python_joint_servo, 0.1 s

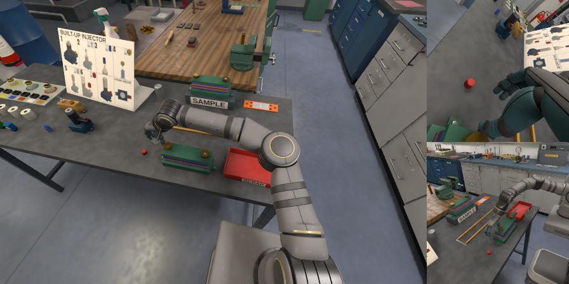R joints -10 75 86 75 -85 55 18, 389 489 96, 0 0 -100, 35 94 0, 46, tips 11 12 104, 18 71 105, 3 70 105. Torso joints 532. Base. Head 13 52. Camera 13 178 647, 60 14 -79, 23 -97 0
arm.servo_j([-0.177, 1.301, 1.510, 1.304, -1.484, 0.964, 0.320])
arm.gripper.move(0.046)
arm.move_thumb(0.011, 0.012, 0.104)
arm.move_index(0.018, 0.071, 0.105)
arm.move_middle(0.003, 0.070, 0.105)
torso.move(0.532)
base.move(0.000, 0.000, 0.000)
head.move(0.230, 0.910)

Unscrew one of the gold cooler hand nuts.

arm.servo_j([-0.077, 1.260, 1.519, 1.498, -1.515, 0.942, 0.438])
arm.gripper.move(0.049)
arm.move_thumb(0.012, 0.009, 0.105)
arm.move_index(0.018, 0.070, 0.105)
head.move(0.233, 0.911)
